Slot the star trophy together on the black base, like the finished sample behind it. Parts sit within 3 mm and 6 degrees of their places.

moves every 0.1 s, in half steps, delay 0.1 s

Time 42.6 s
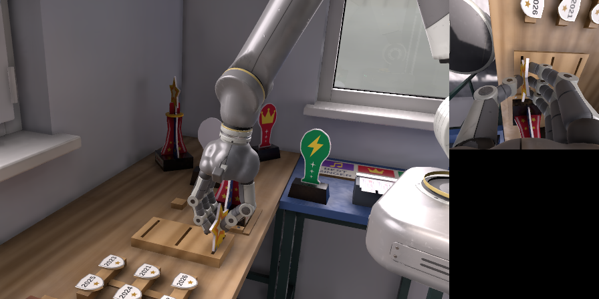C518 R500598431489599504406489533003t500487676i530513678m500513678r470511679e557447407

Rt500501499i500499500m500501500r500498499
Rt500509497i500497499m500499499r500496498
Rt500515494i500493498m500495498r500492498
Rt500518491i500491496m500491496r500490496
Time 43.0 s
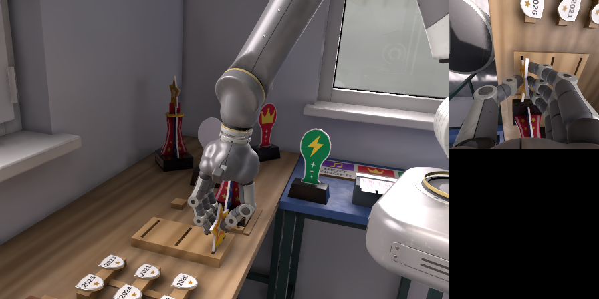C518 R500599431489599504406489533001t500487676i530513678m500512678r470510678e557447407

Rt500517492i500491496
R500496500i500491496m500492497r500490496
R500486500
R500472500
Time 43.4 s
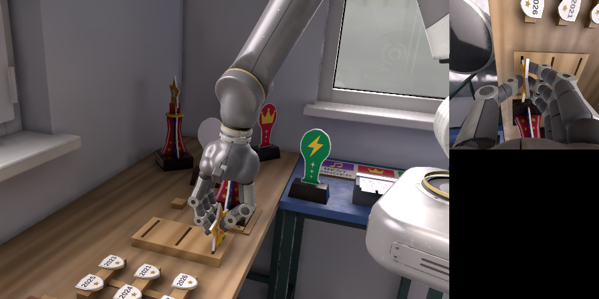C518 R500598431489599504406489533000t500488675i530512678m500511677r470510678e558446406

R502452501
R502432505
R503420515
R504416527
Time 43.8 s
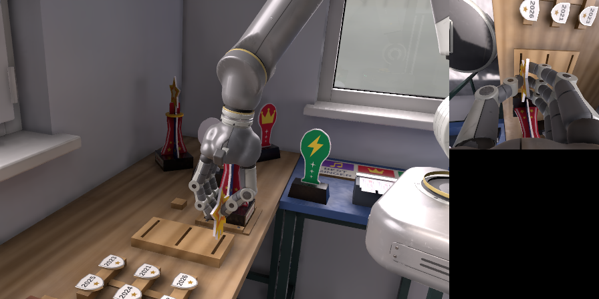C518 R501586431489599504406488533000t500488675i530512678m500511677r470510678e570442403

R507414539
R509414547500498500500
R509414552
R509412554500498500500
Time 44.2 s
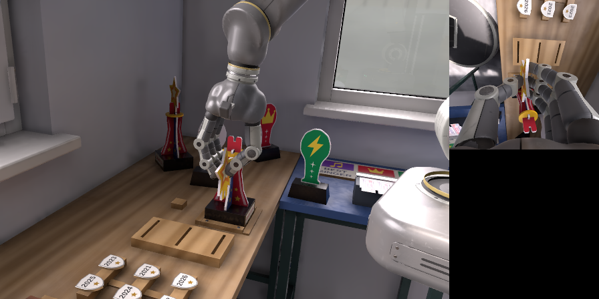C518 R502566440488599504406488532000t500488675i530512678m500511677r470510678e582439400

R508412551500496500500
R509416549
R509424549
R510436550500498500500
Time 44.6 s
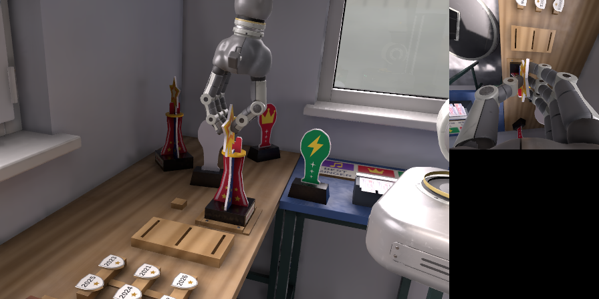C518 R504547452488599504406487530000t500488675i530512678m500511677r470510678e587438398

R510460555
R512482560
R510502559501498498500
R509512552
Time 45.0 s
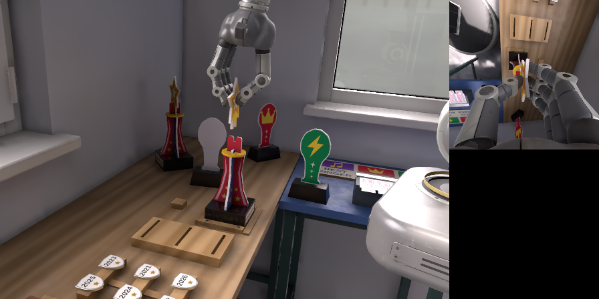C518 R507539464488599503405487529000t500488675i530512678m500511677r470510678e585439401

R506520532502500501500
R503526515
R503520504
R502512501
